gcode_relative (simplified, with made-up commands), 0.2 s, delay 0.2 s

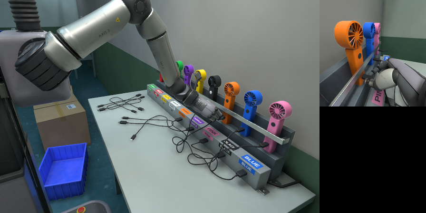R 591 -277 925, 75 -8 -66, -10 -99 0, 2, tips 13 30 104, 13 51 105, 6 38 53, -8 37 47. Base. Camera 80 -724 1269, 45 78 -43, 87 -49 1

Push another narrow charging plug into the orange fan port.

G91 G1 X-3.9 Y-0.2 Z2.9 A0.0 B0.0 C0.0 S13.8
M100 (thumb) -0.1 -7.7 0.1
M100 (index) 0.0 5.6 0.0
M100 (middle) 0.0 -1.0 4.0
M100 (ring) 0.0 -2.1 3.0
